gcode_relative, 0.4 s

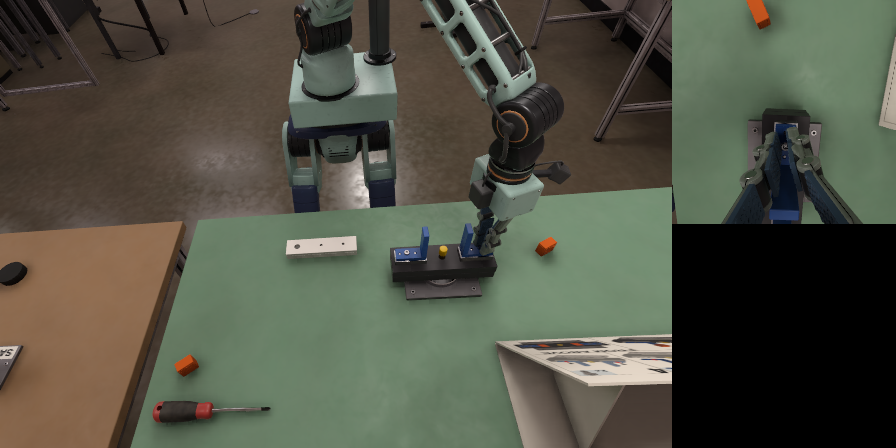R 497 291 103, 0 0 -100, 95 31 1, 10. Base. Camera 925 68 705, -63 -8 -77, 0 99 -10

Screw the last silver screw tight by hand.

G91 G1 X5.7 Y-1.6 Z-0.2 A0.0 B0.2 C-50.0 S0.0
